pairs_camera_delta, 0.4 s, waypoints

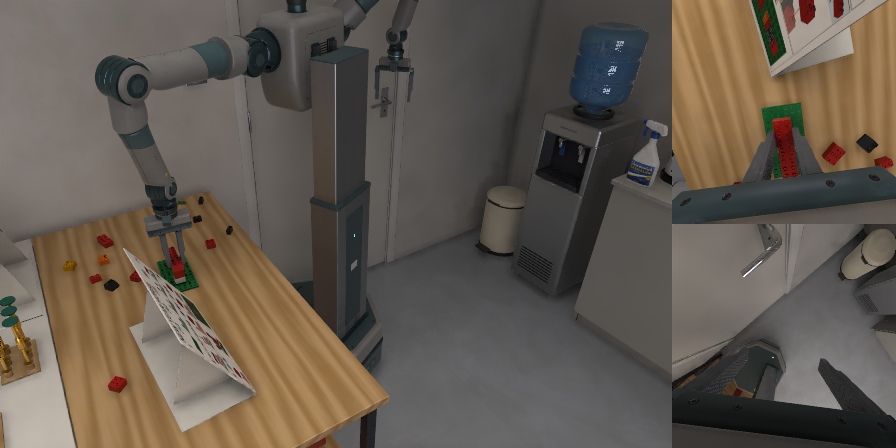R 247 -550 2204, 0 85 53, 96 14 -22, 128. L -502 115 1591, 0 85 53, -89 24 -39, 30. Base. Camera 1030, 0 -85 -53

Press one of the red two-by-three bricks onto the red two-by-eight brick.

R: position x=+0 y=+0 z=+0 rotation rx=-0.4 ry=+0.0 rz=-0.4 | L: position x=+0 y=+0 z=+1 rotation rx=+0.0 ry=+0.2 rz=-0.4 grip=+13 | base forward=+0 left=+0 turn_left=+0.0
